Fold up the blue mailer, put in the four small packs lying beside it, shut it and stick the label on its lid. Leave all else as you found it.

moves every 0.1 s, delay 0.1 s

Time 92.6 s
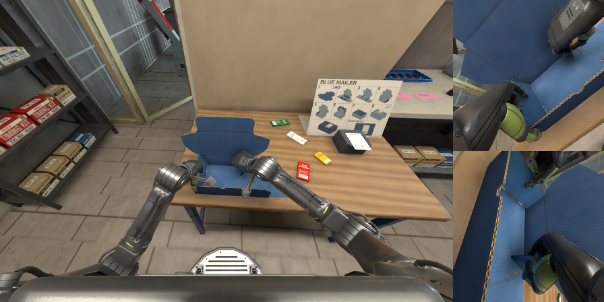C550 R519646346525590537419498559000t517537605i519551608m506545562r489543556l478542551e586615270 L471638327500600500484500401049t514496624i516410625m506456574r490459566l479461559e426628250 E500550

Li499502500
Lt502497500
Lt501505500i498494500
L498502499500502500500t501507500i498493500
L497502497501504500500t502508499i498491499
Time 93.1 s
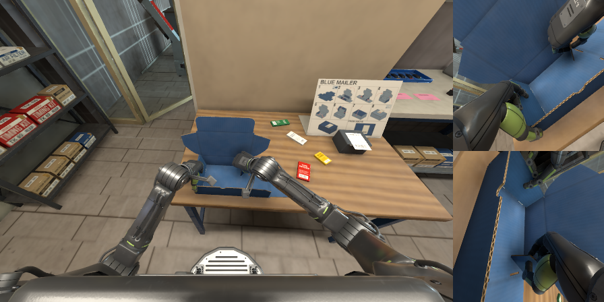C550 R519646346525590537419498559000t517537605i519551608m506545562r489543556l478542551e587615270 L472639327500600499484499401052t516499625i516408626m506456574r490459566l479461559e427628251 E500550

L495501498501508500500t500505499i498494499
L493501499500513500500t499502500
L489501501500520500500t498500500
L486501504500526500500m500501500
L484501508499532500500t499499500
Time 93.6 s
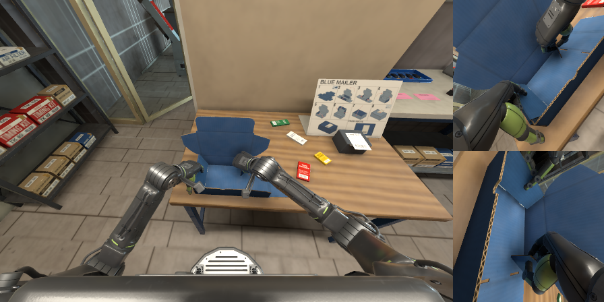C550 R519646346525590537419498559000t517537605i519551608m506545562r489543556l478542551e586615270 L469639326500600501458501409062t516505624i515400625m506456574r490459566l479461559e418626250 E500550

L484501511499534500500i499501500
L488501509499522499500i499502500
hold
L499501501500501500500i499504500
Lm500499500
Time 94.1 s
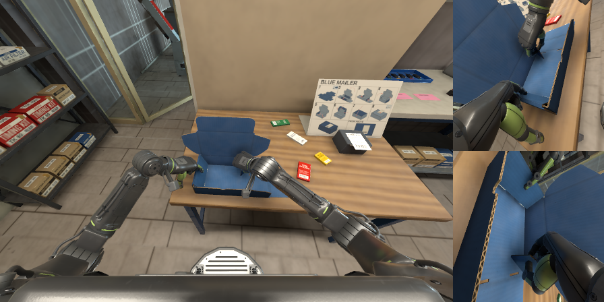C550 R519646345525590537419498559000t517537605i519551608m506545562r489543556l478542551e587615270 L465639329501600500426501432061t515504624i515400625m506457574r490459566l479461559e405618256 E500550

Li499505500
L498500501500502500500t500493500i499505501
L496501506500514500500t500487500i500504501
L494501511499526500500t500487500
L494501514499533500500t500488500i500503501e497485530
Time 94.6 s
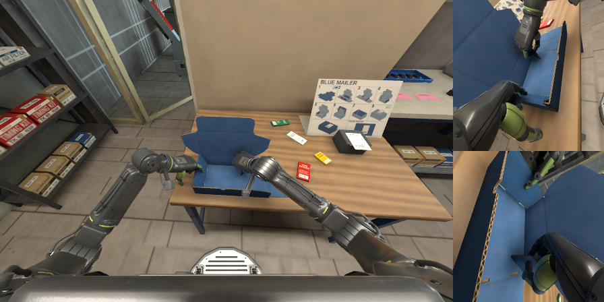C550 R519646346525589537419498559000t517537605i519551608m506545562r489543556l478542551e587615270 L463639331501600501414501449050t515493624i516401625m506457574r490459566l479461559e403615261 E500550

L496501516499534501500t500487500e504487533
L501503514499531502500t500496500i499508501
L505504512499528504500t500496500i499511502m500499499r500500499l500500499
L507506508499520505500t500498500i500512501m500499499r500500498l500500498
L508509504499511506500
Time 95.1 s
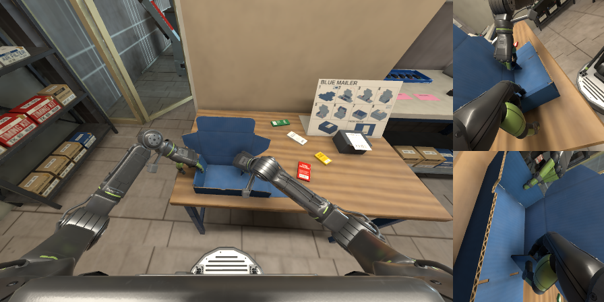C550 R520646346525589537419498559000t517537605i519551608m506545562r489543556l478542551e587615270 L463639338498600501400498500036t515483624i515407626m506458570r490459565l479461559e407608277 E500550

L509511501498505507500m500498502r500500498
L510514500498502507500t500497499i500507500m500497503
L509518499498500507500t500496499i500506500l500500499
L507519498498500508500t500496500i500505500
L505520497498500508500t500496500i500505500
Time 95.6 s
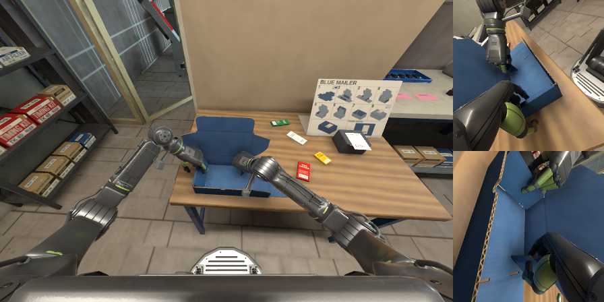C550 R519646346525590537419498559000t516537605i519551608m506545562r489543556l478542551e586615270 L467640339490599502401490504027t515479624i516416626m507457564r490459563l478461557e410608281 E500550

L504520497498500507500t501495500i500505500
L503520497498500507500t501495499i500506499
Rt504520488i504482486 L503519497498500507500t500495499i500506499
L501519497t500495499i500506499
L499516499t500495500
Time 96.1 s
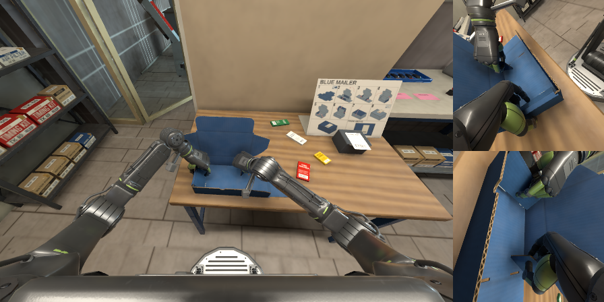C550 R519646345524590537419498558000t517537605i519551608m506545562r489543556l478542551e586615270 L471645337480598502402480504018t515473623i516425625m506456568r490459561l478461557e413609282 E500550

L497510500t500494500i500505500m500501502r500500501
Lt499508501i499501500m500501505r500502505l501501502
Lt499510501i499500501
Lt500511501m500500505r500502506l500500502
Lt500496500i500504500l500499502
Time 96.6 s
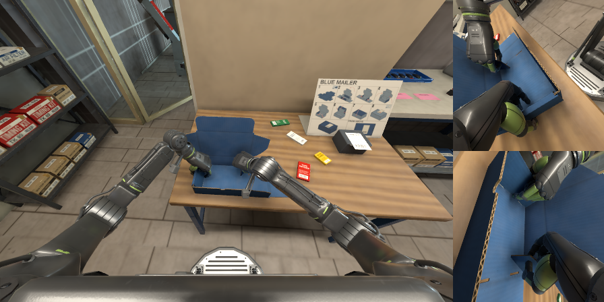C550 R519646345525590537419498559000t517537605i519551608m506545562r489543556l478542551e586615270 L472647337479598502402479504025t515481625i515427626m506457574r490459564l479462559e414609282 E500550

Lt500493500i500506500m500499500r500500503
Li500506500m500500499
Lt500494500i500505500
Lt500495500i500506500r500501501
Lt500495500i500506500
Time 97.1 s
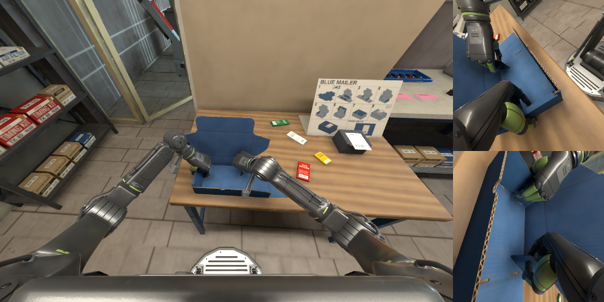C550 R519646345525590537419498559000t517537605i519551608m506545562r489543556l478542551e586615270 L472647337479598502402479504013t515473625i515434626m507457574r490459565l479461560e414609282 E500550

Lt500500499i500506500
Lt500498499i500503499
Lt502484495i503515495m500500499r500501500l500500499
Lt503469489i505527488m500500497r500500498l500500497
Lt505460482i507534482r500500497l501500497
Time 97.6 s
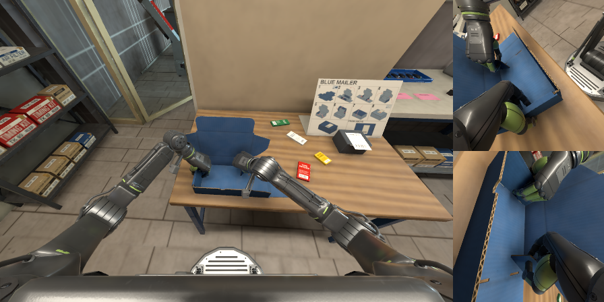C550 R519646345525590537419498559000t517537605i519551608m506545562r489543556l478542551e586615270 L471647337479598502402479504006t515470624i516442624m507457574r490459564l478461559e414609281 E500550

Lt505462482i506529484m500500497r500500497
L499501499t505463481i504522487m500500497r500500497l501499498
Li505521488m500500497r500500497l501500498
Lm500500497r500500497l500500498
Lt506465483m500500497r500500497l500500498
hold
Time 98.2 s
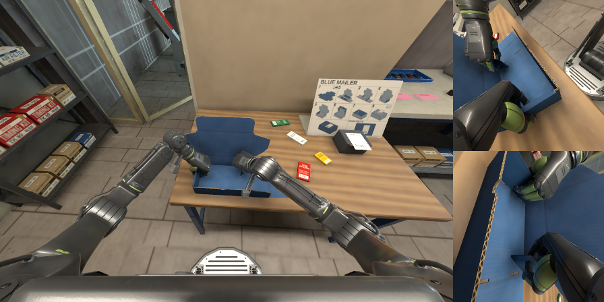C550 R519646345525590537419498559000t517537605i519551608m506545562r489543556l478542551e587615269 L471647337478598501402478505000t515467623i517449622m507456567r490456562l479460556e415609282 E500550

Lt506464482m500500497r500500497l500500498
hold
hold
Lm500500497r500500498l500499498
hold
hold
Li504521489m500500498l500499498
hold
hold
hold
hold
Lt507464481i504521488l500501499
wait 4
Li504520489r500501498
hold
hold
L499502499t504480493i502510495r500500499
L499503499t500499500i500501500m500500501r500500501l500499500
L499504499t500502500i500498500m500500501r500500501l500500501
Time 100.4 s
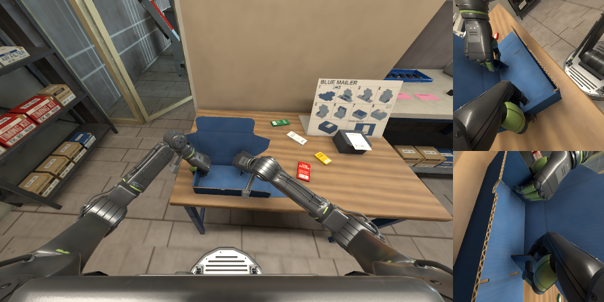C550 R519646345525590537419498559000t517537605i519551608m506545562r489543556l478542551e587615269 L471647337478598501402478505001t515468623i517449622m507454564r489455560l478458552e415609282 E500550

L498503499t500504499i499496500m500500501l500500501
L498499499t500509499i499487501m500500502r500501501l500501502
L499492500t500511500i498480502m500502504r500501501l501502503
L499482499500499497500t500507501i498480502m500500505r500504504l501503504
L498473499500499495500i499490501m500503506
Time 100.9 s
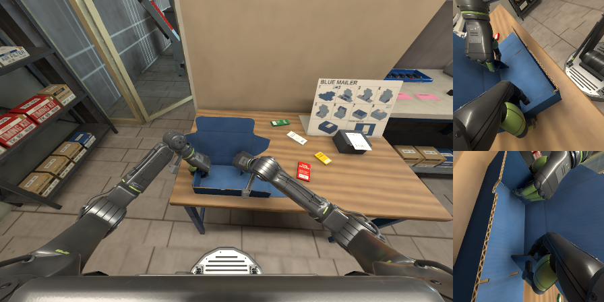C550 R519646345525590537419498559000t517537605i519551608m506545562r489543556l478542551e587615269 L471647337479598501402479504016t515477623i516437624m507455567r489455561l478459554e414609281 E500550

L496469499500499490500i500498501m499502507r500501502l500501503
L494469500499500485500t500499501m499501505r500502502
L489475500499500484500i500503501m500500501r500501501l500500502
L486482500500500484500i500502500
L484491501500500487500
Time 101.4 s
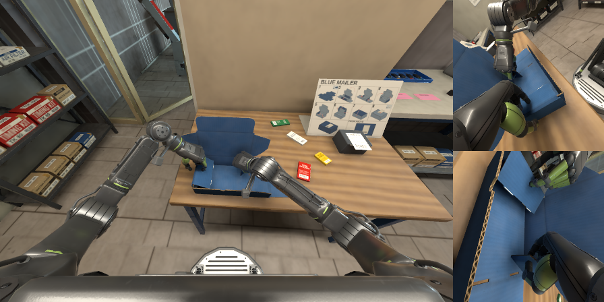C550 R519646345525590537419498559000t517537605i519551608m506545562r489543556l478542551e587615269 L468631336502600500400502504022t515479625i515427626m506457575r490459566l478461559e408607278 E500550

L484499501499500490500
L490505501
L496509500
L500508499500500500500
L500509499
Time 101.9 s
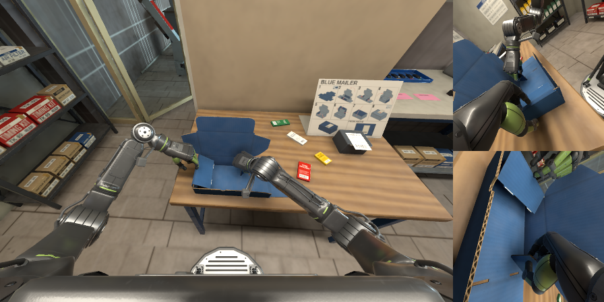C550 R519646345525589537419498559000t517537605i519551608m506545562r489543556l478542551e587615269 L463632337515599500401515504022t515479625i515427625m506457574r490459566l478461559e406608275 E500550

L500509500
L499509500
L499509500
hold
hold
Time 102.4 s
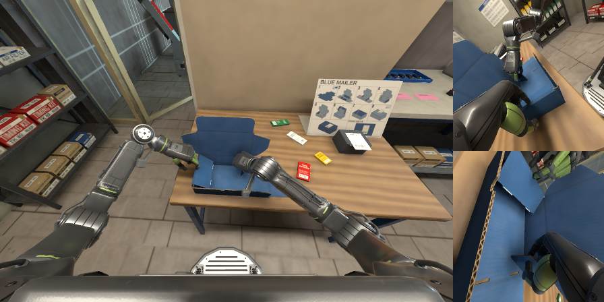C550 R519646346525589537419498559000t517537605i519551608m506545562r489543556l478542551e587615270 L463632337516599500401516504022t515479625i515427625m506457574r490459566l478461559e406609275 E500550

L499505498499499502500t500512500i500488501
L500501497499498502500t500524500i500473500
L503501497499495503500i500469498
L505501497500492503500t500514499i500482498
L505503496500490502500i500499499
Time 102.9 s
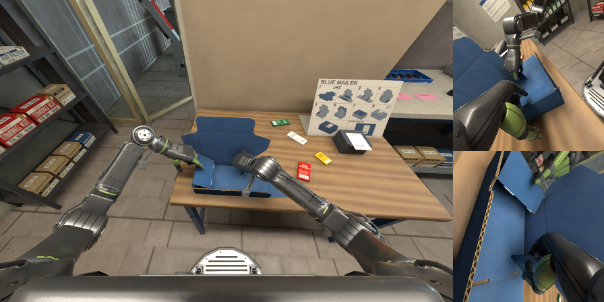C550 R519646345525590537419498559000t517537605i519551608m506545562r489543556l478542551e587615269 L464633336514599500401514497059t515501625i515397624m506457574r490459566l478461559e405609273 E500550

L504504496501488501500i500506501
L502504494501486501500
L500502493500483500500
L499500493500481500500
L500500492500480500500e499509476
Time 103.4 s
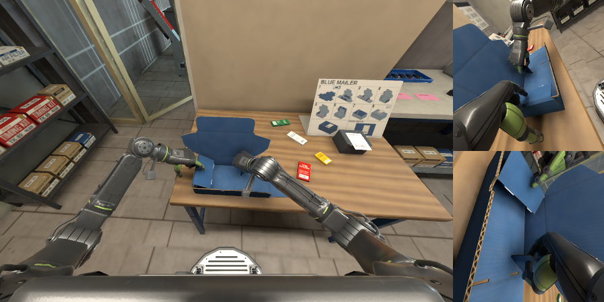C550 R519646345525590537419498559000t517537605i519551608m506545562r489543556l478542551e587615269 L465635333512599503405513472058t515503624i515403625m506457574r490459566l478461559e403612265 E500550

L501500491501479499500e501511474
L502501491501478499500e503512472
L503501490502477499500
L505500490502476498500
L506500490503475498500
